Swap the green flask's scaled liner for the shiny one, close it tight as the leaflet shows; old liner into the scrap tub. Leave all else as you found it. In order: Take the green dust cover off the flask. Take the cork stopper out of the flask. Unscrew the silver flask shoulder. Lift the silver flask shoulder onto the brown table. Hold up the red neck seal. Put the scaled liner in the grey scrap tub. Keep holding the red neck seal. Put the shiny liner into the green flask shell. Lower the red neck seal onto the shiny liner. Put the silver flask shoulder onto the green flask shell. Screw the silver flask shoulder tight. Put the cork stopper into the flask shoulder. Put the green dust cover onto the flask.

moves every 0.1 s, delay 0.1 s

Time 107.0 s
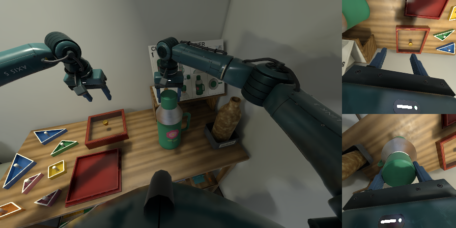C545 R499592364499600500400499494073e556541315 L427583355497597525401500488064e384536282

L500499499
hold
R500500500500500500500
hold
hold
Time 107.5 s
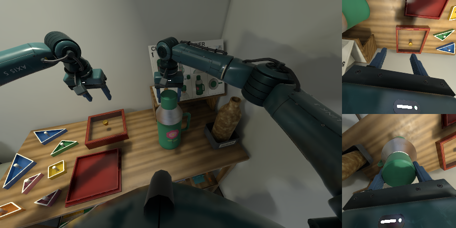C545 R499592364499600500400499494073e556542316 L427583355497597525401500488064e384536282

hold
R500499499500500500517
hold
hold
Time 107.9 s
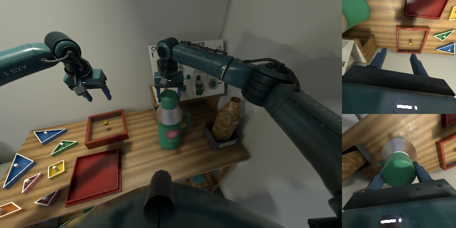C545 R498592364499600500400499494078e556542316 L427583355497597525401500488064e384536282

hold
hold
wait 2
R500493500
R500484500500500499500
